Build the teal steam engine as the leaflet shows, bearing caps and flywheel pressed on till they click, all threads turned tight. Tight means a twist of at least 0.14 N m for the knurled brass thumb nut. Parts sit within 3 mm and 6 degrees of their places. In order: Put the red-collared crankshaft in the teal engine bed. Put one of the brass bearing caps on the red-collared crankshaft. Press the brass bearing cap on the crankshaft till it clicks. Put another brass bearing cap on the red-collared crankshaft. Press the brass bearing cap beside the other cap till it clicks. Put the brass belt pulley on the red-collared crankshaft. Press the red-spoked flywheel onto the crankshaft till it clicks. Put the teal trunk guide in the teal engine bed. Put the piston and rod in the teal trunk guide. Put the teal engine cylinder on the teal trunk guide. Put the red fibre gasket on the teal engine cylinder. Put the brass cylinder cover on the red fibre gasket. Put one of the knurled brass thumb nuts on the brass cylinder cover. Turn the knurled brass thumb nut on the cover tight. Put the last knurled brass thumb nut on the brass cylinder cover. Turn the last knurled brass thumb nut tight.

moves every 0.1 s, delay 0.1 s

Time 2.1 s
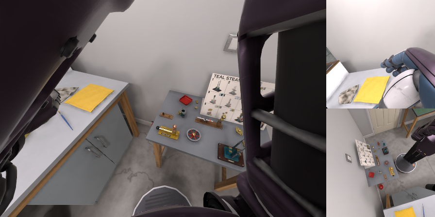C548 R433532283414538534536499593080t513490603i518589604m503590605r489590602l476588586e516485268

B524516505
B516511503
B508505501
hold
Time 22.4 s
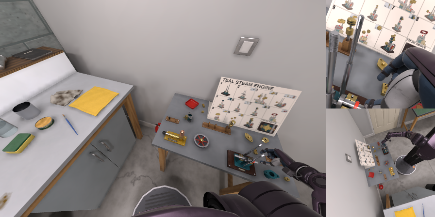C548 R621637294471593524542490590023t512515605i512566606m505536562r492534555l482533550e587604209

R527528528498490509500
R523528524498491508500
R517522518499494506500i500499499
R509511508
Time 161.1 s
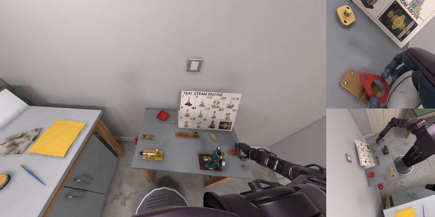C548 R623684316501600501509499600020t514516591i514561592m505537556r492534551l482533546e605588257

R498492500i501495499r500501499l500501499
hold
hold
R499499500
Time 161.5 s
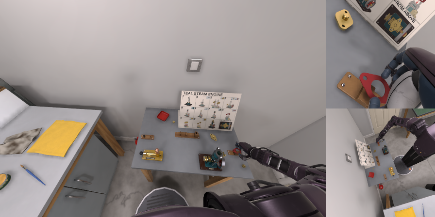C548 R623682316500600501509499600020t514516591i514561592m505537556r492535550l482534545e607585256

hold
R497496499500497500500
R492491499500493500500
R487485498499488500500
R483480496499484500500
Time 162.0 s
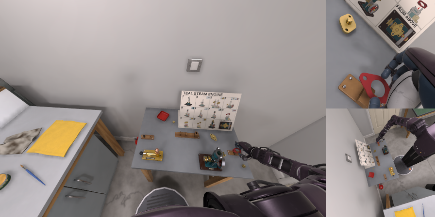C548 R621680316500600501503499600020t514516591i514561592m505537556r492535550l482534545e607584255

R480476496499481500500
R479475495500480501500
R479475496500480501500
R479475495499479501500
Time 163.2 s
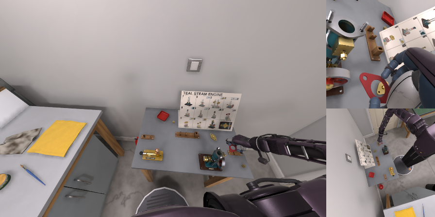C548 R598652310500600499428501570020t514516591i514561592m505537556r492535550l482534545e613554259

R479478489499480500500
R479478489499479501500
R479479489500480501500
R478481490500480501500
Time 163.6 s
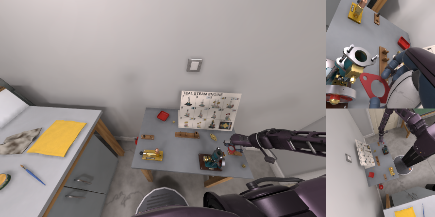C548 R590643305500600498411501546020t514516591i514561592m505537556r492535550l482534545e613546260

R476486491499480501500
R474494493499480500500
R474503496499482500500
R477513498499486501500
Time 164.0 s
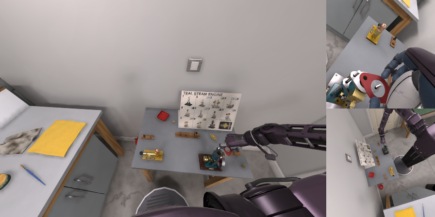C548 R580639302501600497402501520020t514516591i514561592m505537556r492535550l482534545e612541262

R485514499500491501500
R493509499
hold
hold
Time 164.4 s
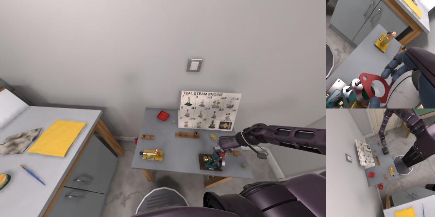C548 R575643302500600497400500509020t514516591i514561592m505537556r492535550l482534545e613550262

R499499500
hold
hold
hold
hold
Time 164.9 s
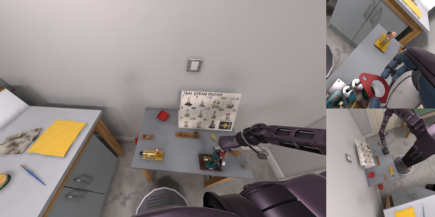C548 R575643302500600497400500509020t514516591i514561592m505537556r492535550l482534545e613550262

hold
R498500500
hold
hold
R499500500
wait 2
R499503501499500499500
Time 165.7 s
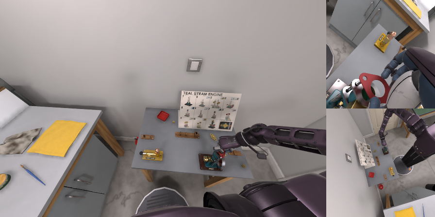C548 R575643302500600497400500509020t514516591i514561592m505537556r492535550l482534545e613550262

R499505501498500499500
R499506500
R499504500
R498503500
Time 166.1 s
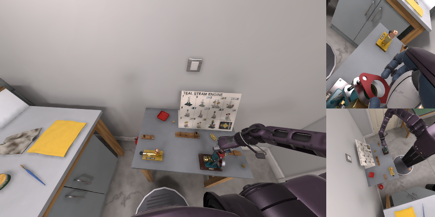C548 R575645302501600495400501509020t514516591i514561592m505537556r492535550l482534545e613554261

R499503500
R499502500
hold
hold
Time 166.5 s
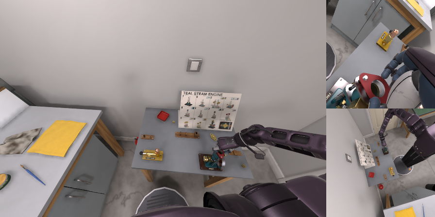C548 R575646302501600496400501509020t514516591i514561592m505537556r492535550l482534545e613556260

R499503500
R499507500
R499508500
R499508500
hold
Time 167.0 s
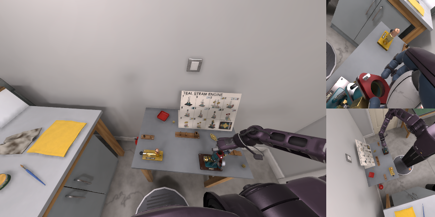C548 R575648302501600495400501509020t514516591i514561592m505537556r492535550l482534545e613559259

R498502500
hold
hold
hold
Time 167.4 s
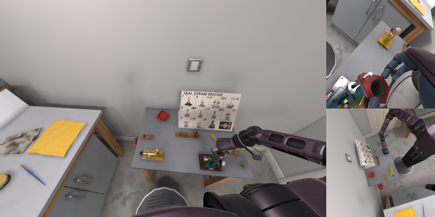C548 R575650302500600496400501509020t514516591i514561592m505537556r492535550l482534545e613562258

Rt500501500i500497499
Rt499500500i500499500
Rt500498500i500502500
Rt499496500i500505500
Rt497493501i499509500m500500502r500500501l500500501
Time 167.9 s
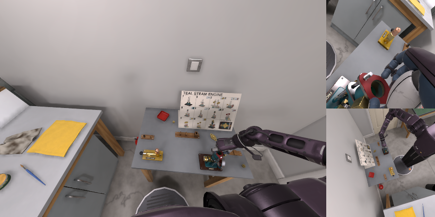C548 R575650302501600496400501509022t513515591i514561592m505537556r492535550l482534545e613562258

Rt498495500m500500504r500500503l500499503
Ri499504500m500500505
Rt501500499m500500504r500500503l500499503
R499494500m500500503
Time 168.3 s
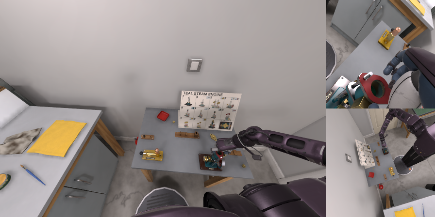C548 R575650302501600496400501509031t511509591i513569592m505537560r492535552l482533548e613562258

R499483500r500500502
R499474500l501500501
R499472500
R499478500r500499501
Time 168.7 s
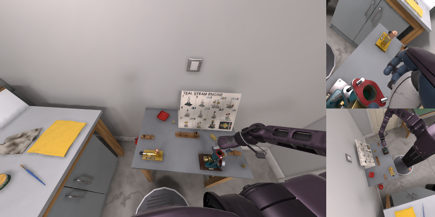C548 R575643302501600496400501509031t512509591i513569592m505537562r492535555l482532549e613552262

R499488500
hold
hold
hold
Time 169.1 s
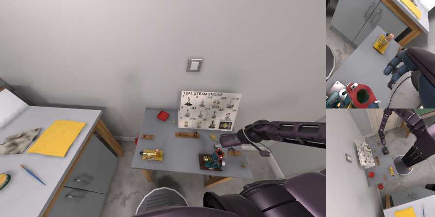C548 R575638302501600496400501509031t512509591i513569592m505537562r492534555l482532550e612544264

hold
Rt501499503i499502504
Rt502494509i499508510
Rt501487512i499515512
Rt500483509i501514508
Rt501486504i501510502
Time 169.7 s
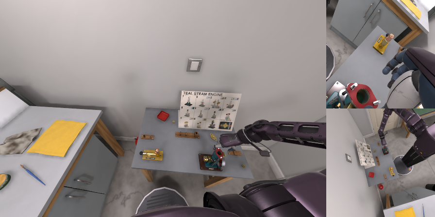C548 R575638302501600496400501509042t514503599i511579602m505537562r492534555l482532550e612544264

Rt499493501
Rt499497500
hold
Re499497502
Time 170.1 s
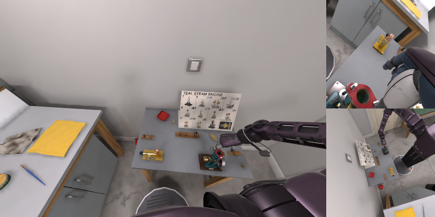C548 R575638302501600496400501509060t513489603i512589604m505537562r492534555l482532550e612544264

Re497494507
Re494491514
Re493488515
R499500500e492489516
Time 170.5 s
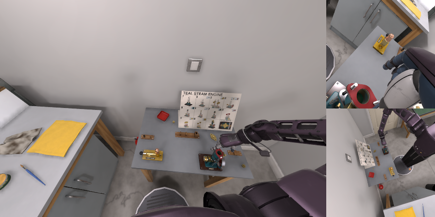C548 R575638302501600495400501509061t513489603i512589604m505537562r492534555l482532550e610542267

Re491489516
Rt500503501i500499500e490489517
R500499502500503500500t500514501i500489501
R501498505500507500500t500513501i500489501
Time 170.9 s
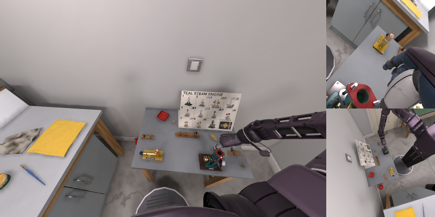C548 R575638302501600496400501509058t513491604i512588604m505537562r492534555l482532550e607537274

R503498508500512500500t500512500i500485501
R505497510500516499500t500505500i500493501
R505497512500519499500t500506500i500494500
R505500513501520499500t500508500i500495500
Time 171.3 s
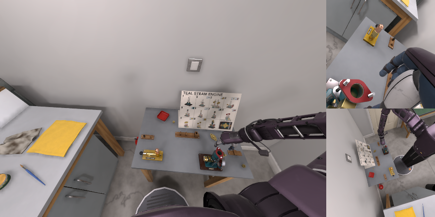C548 R577637306500600495404502527037t513505605i512573606m505537562r492534555l482532550e607536273

R504503512501520499500t501521498i502481498m500500498r500500498l500501499
R504506511501520499500t500509499i501491499m500500499r500500499l500501500
R504509510500520500500t500495500i500504500m500500501r500500501l500500501
R505511509500519500500r500500501
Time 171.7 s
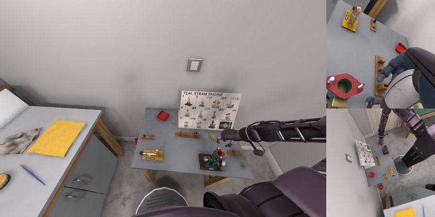C548 R579639311500600496415502553016t513519604i514560605m505537561r492534554l482533549e609537270

R505511509501519499500m500500501
R504511509501520499500
R503511509501520499500
R503511510501520499500
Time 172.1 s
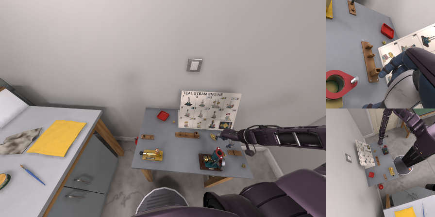C548 R581644314499600496433502574031t513509604i513569605m505537562r492534555l482533550e611543267

R504511510501519499500
R504512510501520499500
R503511510501519499500
R504511510501520499500e504531481
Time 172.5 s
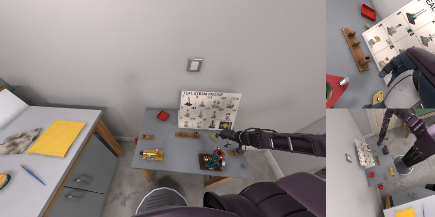C548 R583649318499600497456502590032t513508604i513570605m505536562r492534555l482533550e612550264

R505511509501520499500e504542471
R504511508500520500500e501546469
R503511508500519500500e496545476
R503512510501519499500e493541483
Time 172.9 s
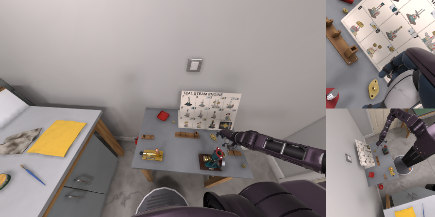C548 R585653322499600498483502599032t513508604i513570605m505536562r492534555l482533550e613565255

R504512511501520499500e490539487
R504511510501520499500
R504511510501520499500
R504511509501520499500
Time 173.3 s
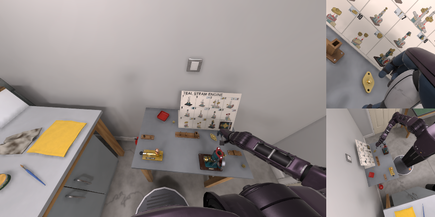C548 R587658326499600498510502599032t513508604i513570605m505536562r492534555l482533550e610581249

R504512510501520499500
R503511510500520499500
R504511510500520499500
R504511510501519499500
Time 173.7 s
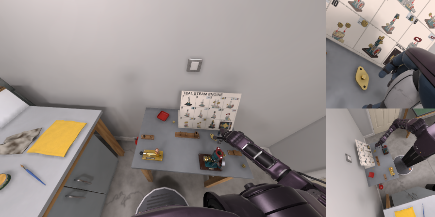C548 R589663330500600499538501593032t513508604i513570605m505536562r492534555l482533550e603595248

R503511509501519498500
R503511509501520499500
R503512509500520499500
R503512510500520499500
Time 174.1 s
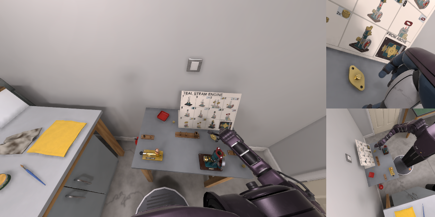C548 R591668334500600500562500579032t513508604i513570605m505536562r492534555l482533550e594605251

R503512510500520499500
R503511510501520499500
R502511510501520499500
R502511510501520499500
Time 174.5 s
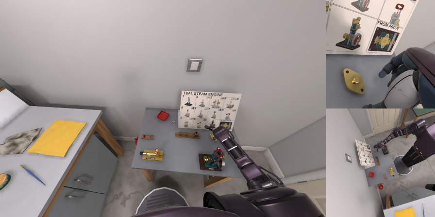C548 R593673338501600500581499559032t513508604i513570605m505536562r492534555l482533550e585612257

R502512510500520499500
R502511509500519499500
R502511510500519499500
R502511510501520498500
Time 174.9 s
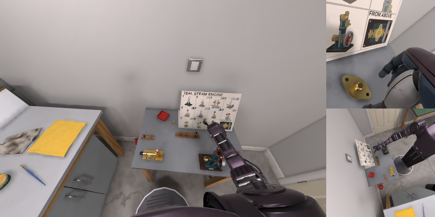C548 R594678342501600500594499534032t513508604i513570605m505536562r492534555l482533550e575616266

R501510508501518498500
R501508506500514499500
R501504504500509500500
hold
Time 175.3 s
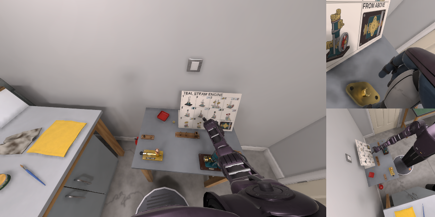C548 R595682345503600500599498512032t513508604i513570605m505536562r492534555l482533550e567615277

hold
hold
hold
hold
hold
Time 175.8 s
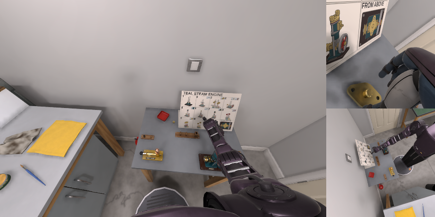C548 R595682345502600500599498510032t513508604i513570605m505536562r492534555l482533550e566614279

R500499499
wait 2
R499501499
R499507499
R499513499
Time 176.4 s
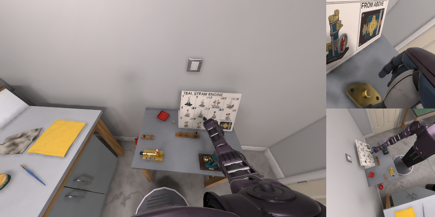C548 R595682345502600500599498510032t513508604i513570605m505536562r492534555l482533550e566614279

R499516499501499499500
R499516500
R499510499
hold
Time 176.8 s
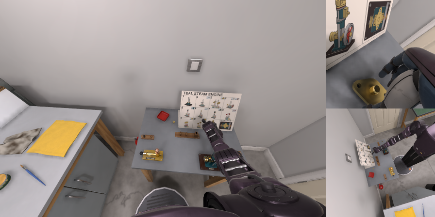C548 R595688345503600500599497511032t513508604i513570605m505536562r492534555l482533550e563614282

hold
Rt500506500i500495500
hold
Ri500495500
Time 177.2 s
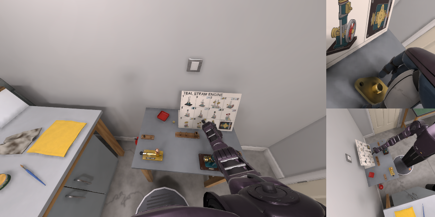C548 R595689345503600501599497511031t513509604i513569605m505536562r492534555l482533550e562614282

Rt500505500i500495500
Ri500495500
Rt500504500i500495500
Rt500501500i500499500
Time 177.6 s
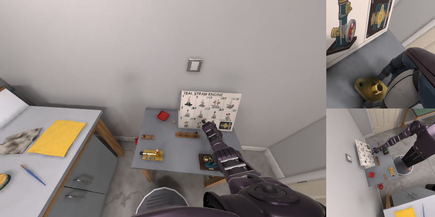C548 R595689345503600501599497511023t513513605i513563606m505536562r492534555l482533550e563614282

Rt500506499i500494499m500500499l500500499
Rt500511498i501489498m500500497r500500498l500500498
Rt500514498i501486497l501500498
R499499500m500500497r500500497l501500498
R499493500t501515497i502486496m500500497l501500498
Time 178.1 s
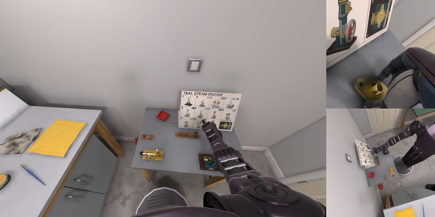C548 R595689345503600501599497511021t513515604i513561605m505536560r492534554l482533549e563614282

R499486500i502486497r500500498
R500481499m500500497r500500498l500500498
R499481498r500500498l500500498
R499487499e509500495
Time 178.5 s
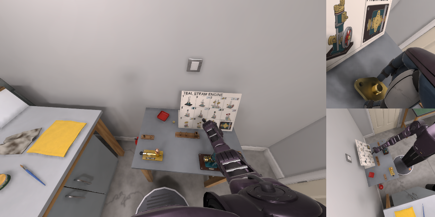C548 R595685345503600501599497511021t513515604i513561605m505537557r492533552l483533547e565615279

Rm500500498r500500498l500500498
hold
hold
Rm500501499r500501499l500501499
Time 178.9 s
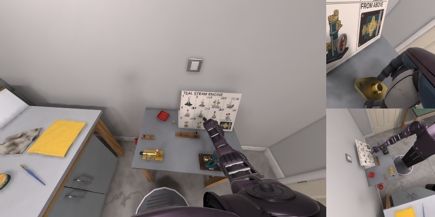C548 R595681345503600501599497511021t513515604i513561605m505537554r492533549l482533544e567614278

hold
hold
R498496497500496500500
R497492495500491500500m500500499r499501499l500501499
R497488492500486500500
